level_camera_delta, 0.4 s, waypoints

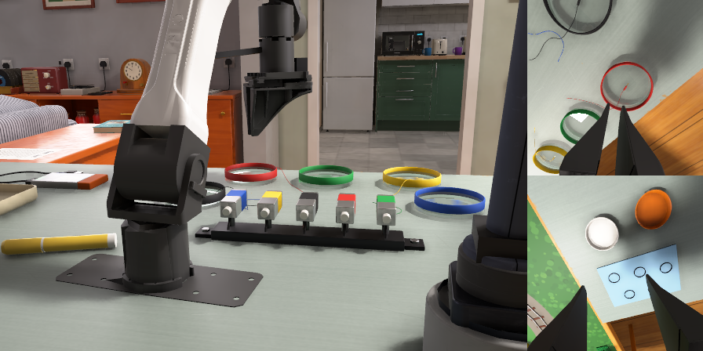R 561 98 590, 1 100 3, -95 0 32, 75. L -20 126 820, 1 100 -3, -30 3 95, 15. Camera 217, -1 24 97, 100 2 0

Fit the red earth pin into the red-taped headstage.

L501510518502529499500
